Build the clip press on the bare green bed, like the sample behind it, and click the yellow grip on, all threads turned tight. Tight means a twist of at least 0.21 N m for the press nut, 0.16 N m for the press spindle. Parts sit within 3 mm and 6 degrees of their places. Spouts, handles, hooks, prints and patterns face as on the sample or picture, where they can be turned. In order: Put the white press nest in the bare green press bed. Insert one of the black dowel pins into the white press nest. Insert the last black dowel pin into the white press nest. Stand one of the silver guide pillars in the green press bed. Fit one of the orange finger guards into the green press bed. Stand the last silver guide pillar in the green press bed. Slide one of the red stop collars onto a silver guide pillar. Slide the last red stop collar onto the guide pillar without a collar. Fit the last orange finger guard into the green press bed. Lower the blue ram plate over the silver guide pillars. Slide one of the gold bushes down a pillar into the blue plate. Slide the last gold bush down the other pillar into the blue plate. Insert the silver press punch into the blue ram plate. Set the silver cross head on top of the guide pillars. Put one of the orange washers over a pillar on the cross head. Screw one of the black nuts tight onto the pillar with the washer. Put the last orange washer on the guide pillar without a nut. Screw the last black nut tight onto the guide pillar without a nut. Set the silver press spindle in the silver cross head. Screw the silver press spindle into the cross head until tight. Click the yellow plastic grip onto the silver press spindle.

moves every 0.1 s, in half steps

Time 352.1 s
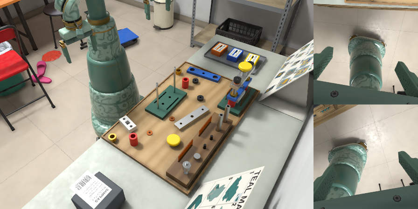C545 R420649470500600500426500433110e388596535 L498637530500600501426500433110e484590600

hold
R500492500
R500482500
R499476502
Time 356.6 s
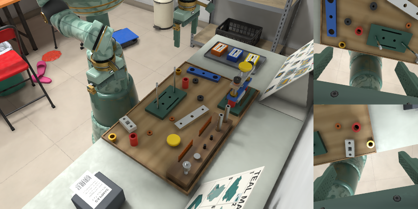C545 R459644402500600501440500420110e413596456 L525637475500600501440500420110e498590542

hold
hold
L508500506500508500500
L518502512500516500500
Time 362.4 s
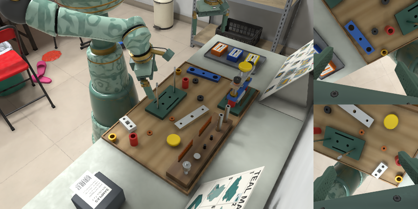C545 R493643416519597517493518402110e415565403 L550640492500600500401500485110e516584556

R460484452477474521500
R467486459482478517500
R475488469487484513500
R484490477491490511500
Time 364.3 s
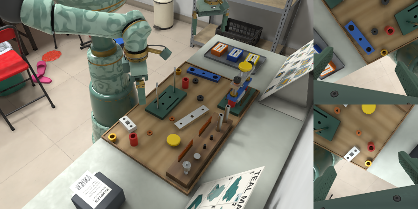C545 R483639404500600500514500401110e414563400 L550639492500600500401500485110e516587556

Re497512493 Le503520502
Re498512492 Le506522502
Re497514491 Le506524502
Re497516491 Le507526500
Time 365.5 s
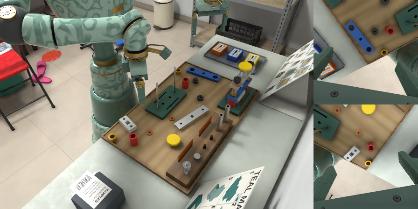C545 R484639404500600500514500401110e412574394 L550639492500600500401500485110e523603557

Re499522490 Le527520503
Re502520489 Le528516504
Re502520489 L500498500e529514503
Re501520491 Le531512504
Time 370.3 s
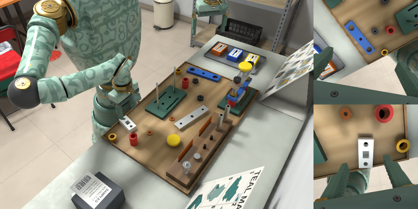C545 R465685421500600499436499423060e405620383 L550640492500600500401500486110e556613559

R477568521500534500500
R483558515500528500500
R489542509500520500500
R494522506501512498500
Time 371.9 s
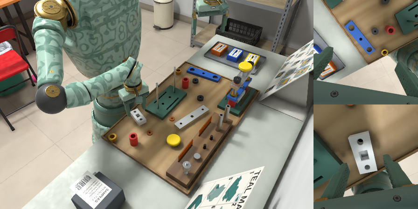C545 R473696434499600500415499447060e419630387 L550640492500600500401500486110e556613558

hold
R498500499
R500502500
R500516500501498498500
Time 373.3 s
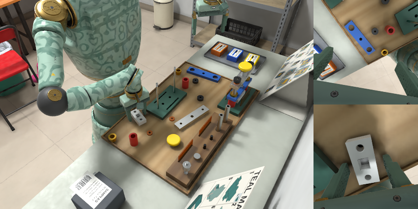C545 R473703434500600500416500446046e418634389 L550640492500600500401500486110e556613559

R500500500500500500460
R499500502500500500490
R499500502500500500490
R500500500500500500490
R500492500
R500480500
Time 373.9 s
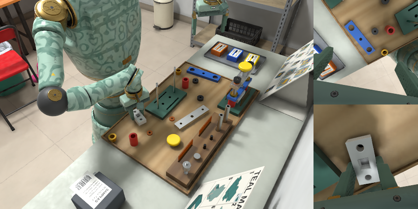C545 R473703434500600500416500446035e418634389 L550640492500600500401500486110e556613559

R499472504498492499500
R498474511498484499500
R499474519500474500500
R501470524500466500500
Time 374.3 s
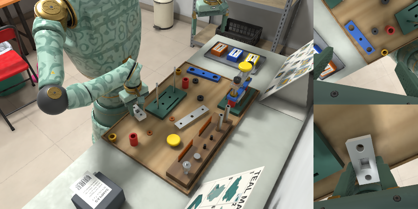C545 R473698436500600500423500437035e420631388 L550640492500600500401500486110e556613559

R502468530500462500500
R503470531500462500500
R505468532500462500500
R508468532500460500500
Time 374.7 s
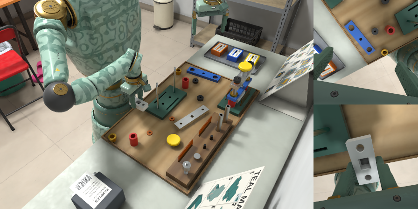C545 R474691442501600500443500418035e426629389 L550640492500600500401500486110e556613558

R509468530499460502500
R512468529500460500500
R513468528500462500500
R514466526500462500500
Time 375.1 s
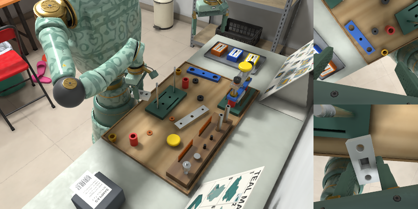C545 R476684448501600500470500405035e433626390 L550640492500600500401500486110e556613558

R516466523500462500500
R519466522500460500500
R522466522500460500500e534488513
R524466518500462500500e532490514
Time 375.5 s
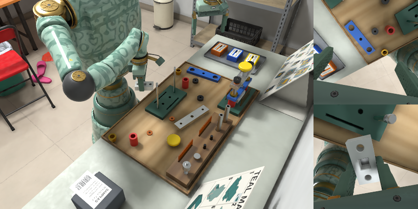C545 R480677453501600500499500400035e441622392 L550640492500600500401500486110e556613558

R526468515500462500500
R526468512500460500500
R528468509500460500500
R532468507500462500500
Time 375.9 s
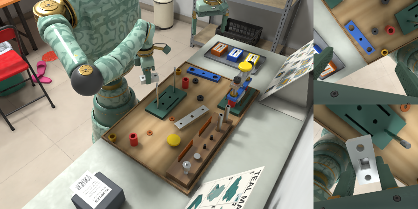C545 R485671456500600500524500403035e447619395 L550640492500600500401500486110e556613558

R533470505500462500500
R533472501500462500500
R536474497500462500500e518500512
R538478494500462500500e516504513
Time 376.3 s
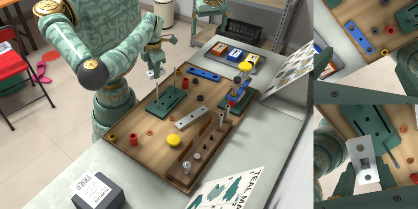C545 R494664456500600500554500416035e451617397 L550640492500600500401500486110e556613558

R537482491498460499500e516506513
R538486487498462499500
R532494488500466500500
R524504489501472498500
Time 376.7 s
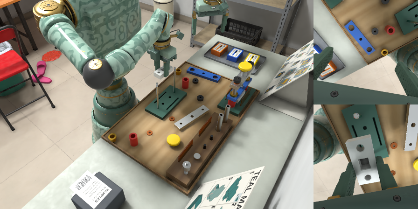C545 R501662454500600500573500431035e454618400 L550640492500600500401500486110e556613558

R513520494499482497500
R504536498
R500552500
R500570500500500500500e484562513
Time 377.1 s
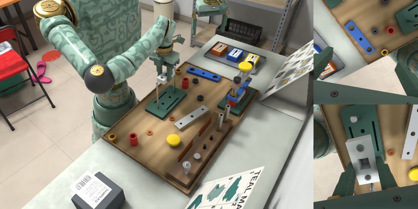C545 R503667453500600500580499440035e453625401 L550640492500600499401500486110e556613558

R499582502e481572518
R499586502e477570521
R499576502e478558519
R500560500e482546517
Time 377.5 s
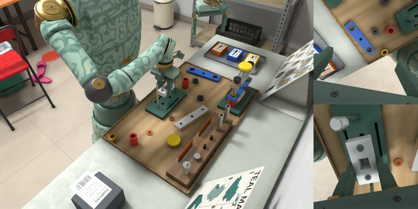C545 R503687453500600500580500440035e449639405 L550640492500600499401500486110e556613559

R499540502
hold
R498502499
hold
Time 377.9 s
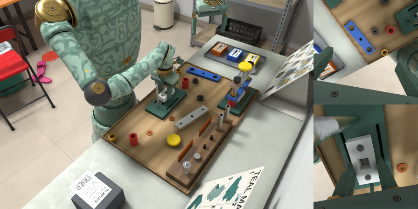C545 R503692453500600500580500440035e447643407 L550640492500600499401500486110e556613558

hold
R501512503
R501524503
R501528503501498498500
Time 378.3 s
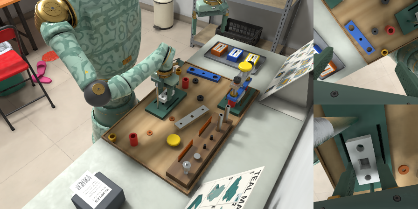C545 R503694453500600500580500440035e447645408 L550640492500600499401500486110e556613559

R499526502
R499518502
R500510500500500500500
R500506500
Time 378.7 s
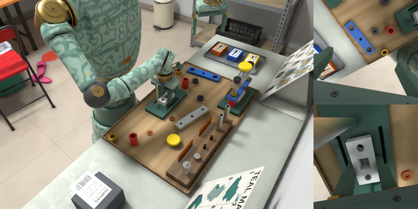C545 R503699453501600500580500441035e446647409 L550640492500600500401500486110e556613559

R500504500
hold
hold
R500500500500500500511
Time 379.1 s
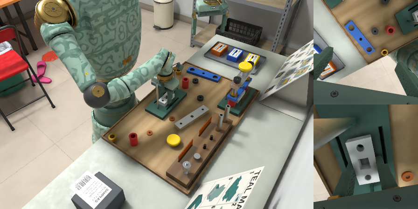C545 R503699453500600500580500440035e446647409 L550640492500600499401500486110e556613559

R500498500
hold
R499494502
R499474502504508498500
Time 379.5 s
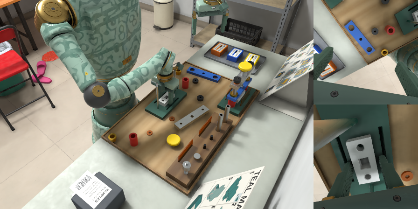C545 R504699453500600500580500440046e446647409 L550640492500600500401500486110e556613559

R499450502506514494500
R502438501506516494500
R504442498506516494500
R517452482506516494500e497482483
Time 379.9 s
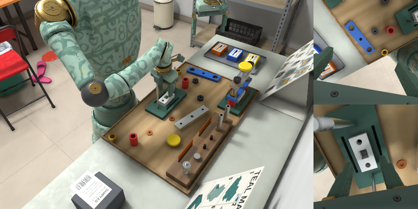C545 R504688453505600504573500432046e446641405 L550640492500600499401500486110e556613559

R531466461507518493500
R548474438508522491500
R561478423509526489500
R568482416511530488500
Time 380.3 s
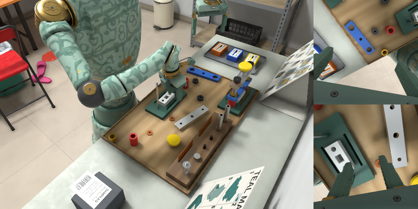C545 R515681439513599510559500419046e444639402 L550640492500600499401500486110e556613559

R570486412510530485500
R570490410508530484500
R570494410506530484500
R570498410504530483500
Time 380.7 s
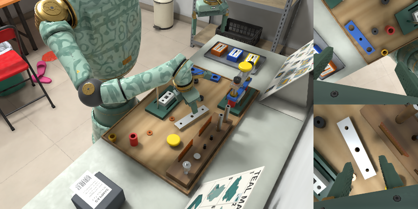C545 R530679420525596512540501408046e445638402 L550640492500600500401500486110e556613559

R572502411504530483500
R570510410504530483500
R565518416502528482500
R549528437501524484500
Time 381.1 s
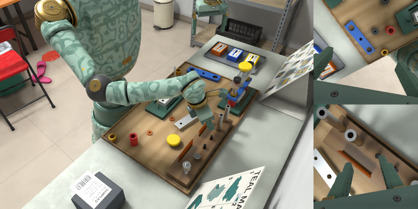C545 R544682402538592509520501402046e451636405 L550640492500600500401500486110e556613559

R532534459501520488500
R513524480
hold
hold
